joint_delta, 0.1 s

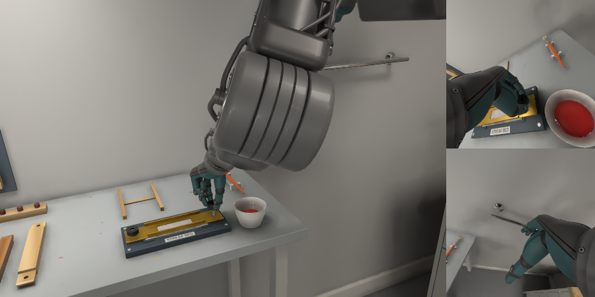R joints 99 29 -104 132 -128 91 -57, 408 -23 394, 6 12 -99, 97 -24 3, 96, tips 15 -12 123, 21 106 124, 4 106 125, -13 107 122. L joints -44 29 -1 118 -8 -41 49, 291 353 59, 2 1 -100, -95 -30 -2, 20, tips 15 -28 124, 24 -64 126, 6 -62 125, -10 -42 56. Torso joints 605. Camera -428 551 477, 89 -29 -35, -33 -94 -5

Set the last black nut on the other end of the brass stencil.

L503496497493495505500485t501491498i499504499m500504499r500500500
